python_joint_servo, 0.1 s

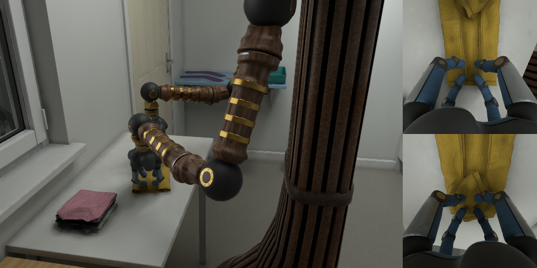R joints 65 28 -95 105 28 -101 65, 549 -177 846, 0 0 -100, 88 -47 0, 34, tips 0 -27 179, 28 0 179, 0 27 179, -26 0 179. L joints 73 28 -111 110 38 -79 106, 504 30 841, 7 -37 -93, -50 -82 29, 36, tips 0 28 179, 28 0 179, 0 -28 179, -28 0 179. Torso joints 509. Base. Camera 85 1178 1521, 17 -91 -38, -98 -18 -1
right.servo_j([1.133, 0.481, -1.666, 1.833, 0.482, -1.759, 1.138])
right.gripper.move(0.034)
right.move_thumb(0.000, -0.027, 0.179)
right.move_index(0.028, 0.000, 0.179)
right.move_middle(0.000, 0.027, 0.179)
right.move_ring(-0.026, 0.000, 0.179)
left.servo_j([1.271, 0.481, -1.946, 1.915, 0.663, -1.384, 1.842])
left.gripper.move(0.036)
left.move_thumb(0.000, 0.028, 0.179)
left.move_index(0.028, 0.000, 0.179)
left.move_middle(0.000, -0.028, 0.179)
left.move_ring(-0.028, 0.000, 0.179)
torso.move(0.509)
base.move(0.000, 0.000, 0.000)

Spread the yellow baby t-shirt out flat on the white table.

right.servo_j([1.125, 0.484, -1.651, 1.853, 0.488, -1.783, 1.143])
right.gripper.move(0.042)
right.move_thumb(0.000, -0.031, 0.179)
right.move_index(0.031, 0.000, 0.179)
right.move_middle(0.000, 0.031, 0.179)
right.move_ring(-0.031, 0.000, 0.179)
left.servo_j([1.283, 0.491, -1.947, 1.950, 0.672, -1.410, 1.854])
left.gripper.move(0.045)
left.move_thumb(0.000, 0.032, 0.179)
left.move_index(0.033, 0.000, 0.179)
left.move_middle(0.000, -0.033, 0.179)
left.move_ring(-0.033, 0.000, 0.179)
